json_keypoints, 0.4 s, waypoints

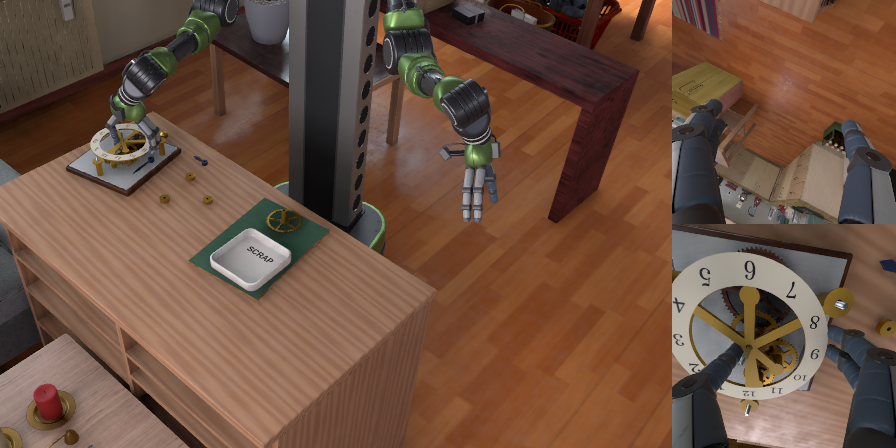R 532 -251 869, -1 1 -100, -20 98 2, 87, tips 0 -52 146, 12 53 146, -12 52 147. L 532 686 1057, 33 34 -88, -94 6 -33, 126, tips 0 75 145, 12 -74 147, -12 -74 147. Base. Camera 1766 919 2073, -68 -31 -67, -45 89 4
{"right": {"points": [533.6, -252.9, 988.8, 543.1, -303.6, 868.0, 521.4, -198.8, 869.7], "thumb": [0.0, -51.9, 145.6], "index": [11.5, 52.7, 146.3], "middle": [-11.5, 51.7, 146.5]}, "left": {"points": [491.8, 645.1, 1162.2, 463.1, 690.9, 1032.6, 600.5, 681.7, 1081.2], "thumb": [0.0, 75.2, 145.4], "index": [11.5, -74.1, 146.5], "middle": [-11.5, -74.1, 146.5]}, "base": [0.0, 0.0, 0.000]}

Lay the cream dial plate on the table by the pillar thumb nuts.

{"right": {"points": [532.9, -253.4, 993.2, 540.6, -295.5, 872.5, 522.5, -207.8, 874.0], "thumb": [0.0, -35.3, 144.5], "index": [11.5, 36.6, 146.2], "middle": [-11.5, 36.6, 146.4]}, "left": {"points": [491.6, 644.9, 1162.6, 462.9, 690.6, 1032.9, 600.4, 681.4, 1081.6]}}
